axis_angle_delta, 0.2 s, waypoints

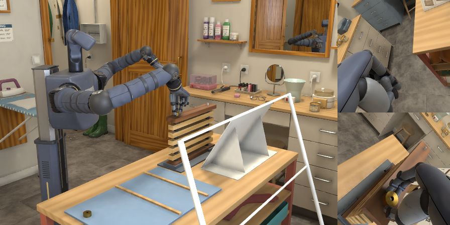R 571 -152 260, 0 -1 -100, 26 96 -1, 21, tips 14 29 124, 24 64 126, 6 65 125, -10 40 61, -21 40 55. L 422 430 274, 3 0 -100, -100 3 -3, 0, tips 21 -44 80, 17 -47 124, 6 -44 74, -10 -40 66, -22 -39 60. Base. Camera 759 -1720 687, -14 96 -26, 99 14 0

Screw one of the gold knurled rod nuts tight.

right position: 0.0 0.0 0.0; rotation: 0.01 -0.01 -1.00 26.0; gripper: 0.6; thumb: 0.4 1.4 -0.3; index: -0.1 -0.8 -0.2; middle: -0.1 -0.6 -0.2; ring: 0.0 0.0 -0.2; little: 0.0 0.0 -0.2
left position: 0.0 0.0 0.0; thumb: 0.0 0.0 0.0; index: -0.1 -0.1 0.0; middle: 0.0 0.1 0.1; ring: 0.0 0.0 0.0; little: 0.0 0.0 0.0
base: 0.0 0.0 0.0
